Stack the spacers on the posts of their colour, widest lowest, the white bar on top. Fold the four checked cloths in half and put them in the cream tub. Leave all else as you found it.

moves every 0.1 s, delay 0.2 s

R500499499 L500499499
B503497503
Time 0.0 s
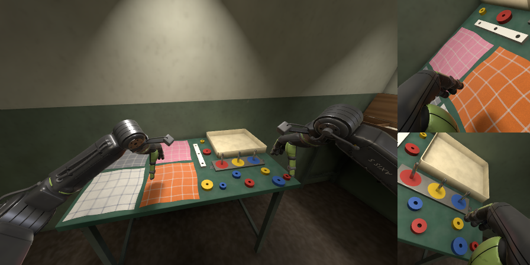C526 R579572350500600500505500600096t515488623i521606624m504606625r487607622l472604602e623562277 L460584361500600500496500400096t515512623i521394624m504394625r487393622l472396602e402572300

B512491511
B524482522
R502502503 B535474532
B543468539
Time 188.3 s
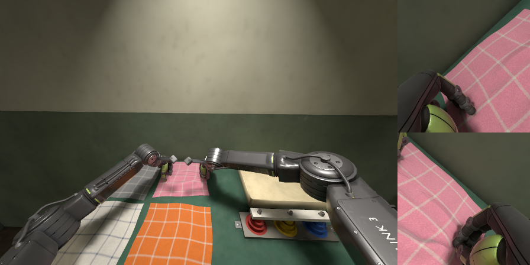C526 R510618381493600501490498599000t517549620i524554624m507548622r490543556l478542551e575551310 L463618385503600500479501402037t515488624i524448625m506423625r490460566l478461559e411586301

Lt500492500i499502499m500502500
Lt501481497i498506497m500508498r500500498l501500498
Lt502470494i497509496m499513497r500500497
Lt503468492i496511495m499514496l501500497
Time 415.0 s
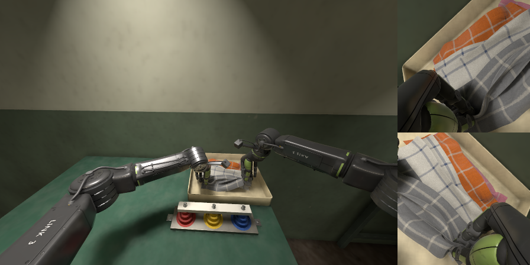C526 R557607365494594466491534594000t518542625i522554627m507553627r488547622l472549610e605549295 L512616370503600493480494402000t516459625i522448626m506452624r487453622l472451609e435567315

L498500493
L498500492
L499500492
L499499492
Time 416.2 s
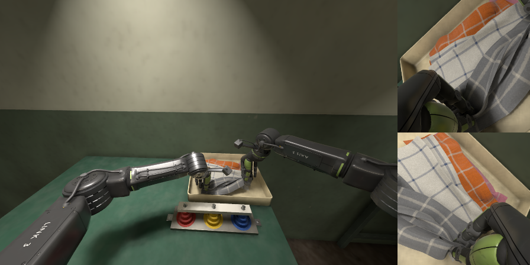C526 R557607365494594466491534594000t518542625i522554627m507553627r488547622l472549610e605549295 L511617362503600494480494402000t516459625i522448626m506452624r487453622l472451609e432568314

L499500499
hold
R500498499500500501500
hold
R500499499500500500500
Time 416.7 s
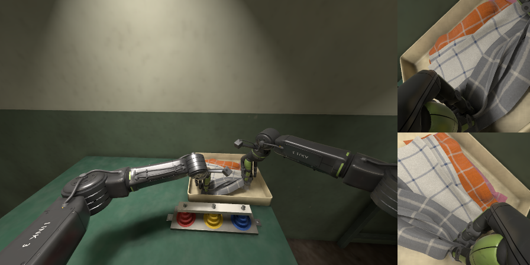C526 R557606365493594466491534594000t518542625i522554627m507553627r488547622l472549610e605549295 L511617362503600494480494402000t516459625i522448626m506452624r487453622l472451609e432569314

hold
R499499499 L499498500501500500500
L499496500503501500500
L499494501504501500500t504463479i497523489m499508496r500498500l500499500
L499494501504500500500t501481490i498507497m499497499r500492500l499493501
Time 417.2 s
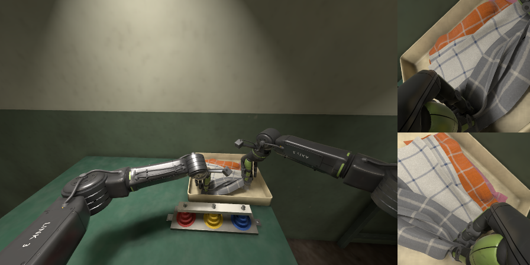C526 R557607365493594466491534594000t518542625i522554627m507553627r488547622l472549610e605550295 L511616362503600494480495402000t516459625i522448626m506452624r487453622l472451609e431568314

L499495501503500500500t499506499i499490500m499484501r499483500l499482501
Lt499517500i500483500m500479502r500481500l501480500
Lt499521501i500482499m500481501l501484499
Lt500515501i500489499r501492500
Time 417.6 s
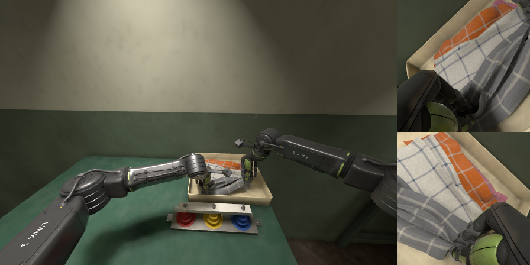C526 R557607365493594466491534594000t518542625i522554627m507553627r488547622l472549610e605550295 L511615363503600499479500402001t516459623i521443626m504443624r487442622l471439611e431568314

Lt500505500i500497499m500497500
Lr500498500
Lt500499500
Lm500501500
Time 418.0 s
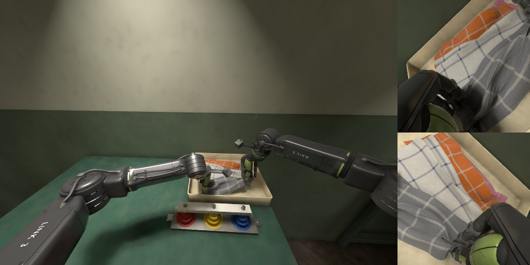C526 R557607365493594466491534594000t518542625i522554627m507553627r488547622l472549610e605550295 L511615363503600499479500402032t515476624i521430625m504430625r487430622l472428609e431568314

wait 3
L501499500504500500500t500498500i500502500m500502500r500501500l501501500
L502499500507499500500t500495499m500501500r500505500l501505500
L502500499508499500500t500499500m500501500r500501500l500501500
L502500500508500500500
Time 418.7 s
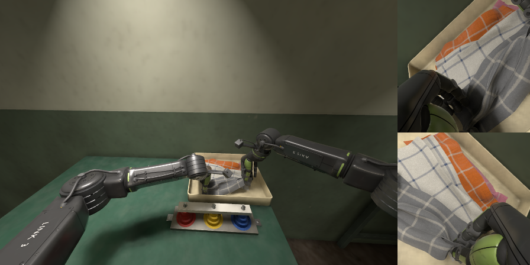C526 R557607365493594466491534594000t518542625i522554627m507553627r488547622l472549610e605550295 L512615363503600504479505402028t515474624i521431625m504431625r487431622l473429609e431568314

L501500500505500500500
L500499499502500500500
hold
L499499499
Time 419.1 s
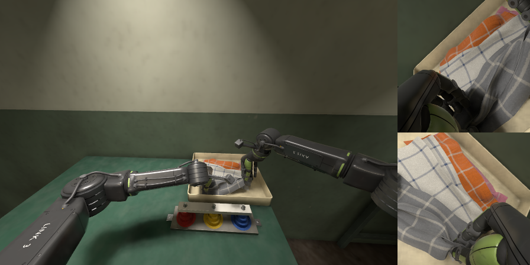C526 R557607365493594466491534594000t518542625i522554627m507553627r488547622l472549610e605550295 L512615364503599512480512403028t515475624i521432625m504431625r487431622l472429609e431569314

hold
hold
L499499500
hold
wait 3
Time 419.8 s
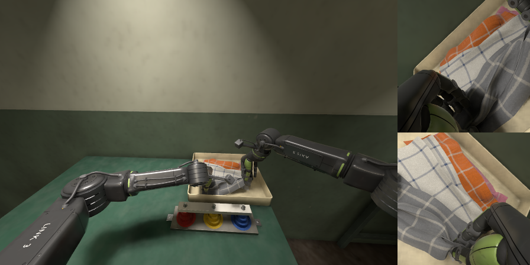C526 R557607365493594466491534594000t518542625i522554627m507553627r488547622l472549610e605550295 L512615364503599512480512403028t515475624i521432625m504432625r487431622l472429609e431569314

L499500499
L499502499
L499502500
L500502500
L500501499
L499501499
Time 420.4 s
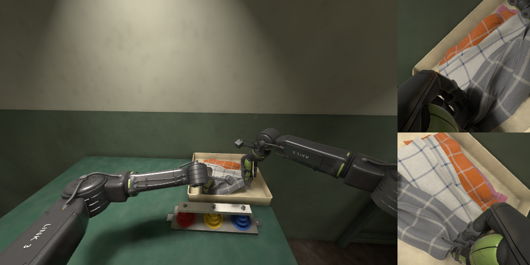C526 R557607365493594466491534594000t518542625i522554627m507553627r488547622l472549610e605550295 L512616364503599512480512403028t515475624i521432625m504432625r487431622l472429609e431570314

L499502499
hold
hold
hold
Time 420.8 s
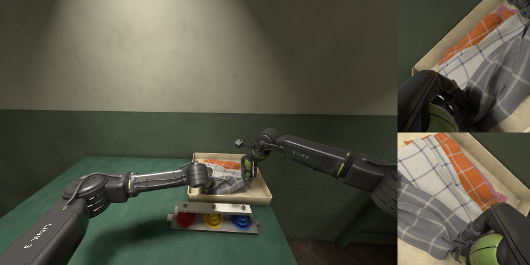C526 R557607365493594466491534594000t518542625i522554627m507553627r488547622l472549610e605550295 L512616364503599512480512403028t515474624i521432625m504432625r487431622l472429609e431570314

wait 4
L499502500499500500500
L499502500498500500500
L499503500497500500500
L499503500497500500500
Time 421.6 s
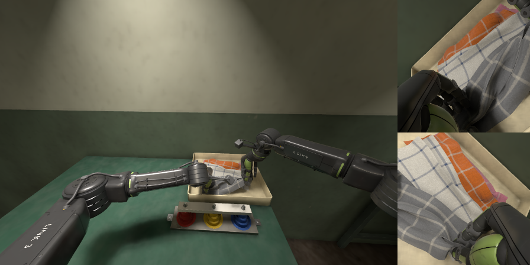C526 R557607365493594466491534594000t518542625i522554627m507553627r488547622l472549610e605550296 L512616364503599510480511403028t515475624i521432625m504432625r487431622l472429609e431570314

L499502500498500500500
L499502500498500500500
L499502500498500500500
hold
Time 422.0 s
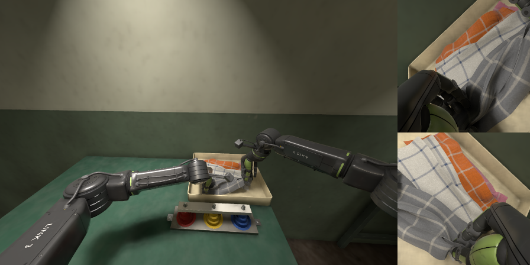C526 R557607365493594466491534594000t518542625i522554627m507553627r488547622l472549610e605550296 L512617365503600506480507402028t515475624i521432625m504432625r487431622l472429609e432570314

hold
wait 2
L499503499499500501500
L499503499498500501500
L499503500497500500500
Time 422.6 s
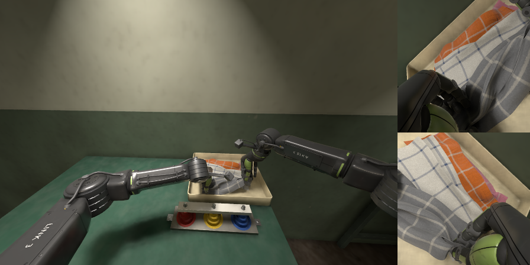C526 R557607365493594466491534594000t518542625i522554627m507553627r488547622l472549610e605550296 L513617365502600504479505402028t515475624i521432625m504432625r487431622l472429609e432570314

L499504500497500500500
L498504499497500500500t501500501
L498503499497500500500m500499501
Lt501500500
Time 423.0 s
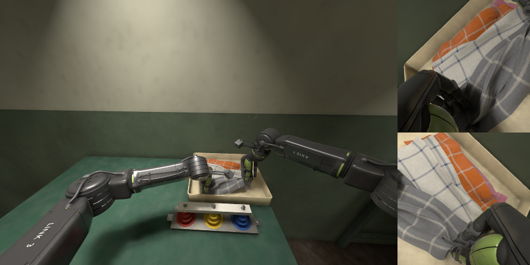C526 R557607365493594466491534594000t518542625i522554627m507553627r488547622l472549610e605550296 L513617365502600501479501402028t515475625i521432625m504432624r487431622l472429609e433570314

Lt501500500
Lm500499502
Lm500498502
Lt499500500i500499501
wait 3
Lm500497502
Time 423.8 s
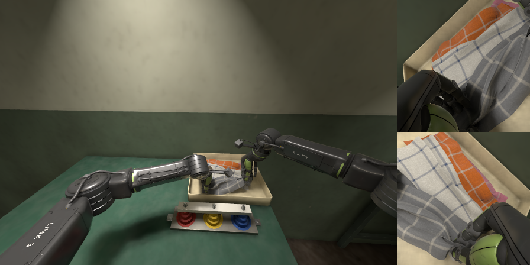C526 R557607365493594466491534594000t518542625i522554627m507553627r488547622l472549610e605550296 L512617365503600500479500402027t515475625i521432626m504433625r487431622l472429609e433570315

Lt500499500i500499500m500499502r500501500l500502500
L499504498500500500500i500500499
L499504497501500500500i500500499
Li500501500m500498502
hold
L498503498
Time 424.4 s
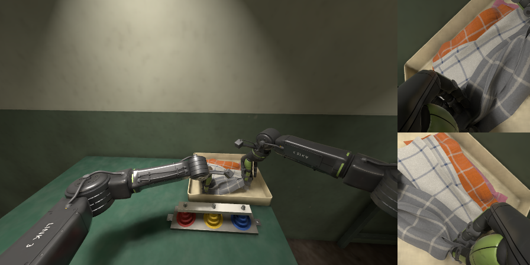C526 R557607365493594466491534594000t518542625i522554627m507553627r488547622l472549610e605550295 L513617365503600502479502402026t515474625i521432625m504433625r487432622l472431609e433570314

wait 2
Lt500498500i500501500m500499501r500501500
L499503498500499500500
L499503498501499500500
Lm500499501
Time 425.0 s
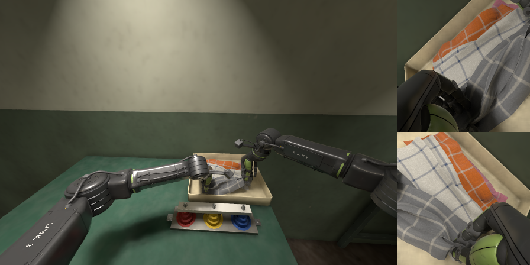C526 R557607365493594466491534594000t518542625i522554627m507553627r488547622l472549610e605550295 L513617365503600503480503402024t515473625i521434625m504433626r487433622l472431609e433570314

L498503498t500494499i500505500m500505500r500506500l501506500
Lm500506500
Lt500494500i500505500m500506500r500506500l500506500
L499503498t500496500i500506500m500505500r500506500l500506500
